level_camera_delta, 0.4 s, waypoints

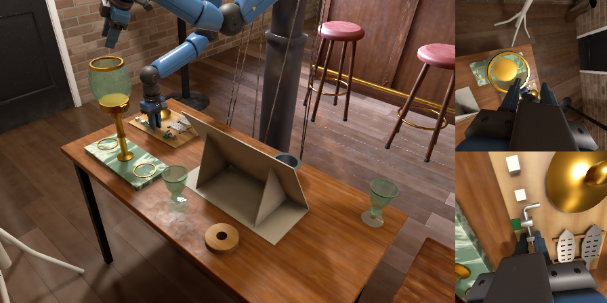R -289 778 1231, 0 100 0, 64 0 77, 17. L -362 358 1066, -47 87 17, -35 -36 87, 42. Base. Camera 1551, 1 59 80, 100 -2 0

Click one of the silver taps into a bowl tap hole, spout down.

R510436484484463513491 L549490491464537512499 B500500500
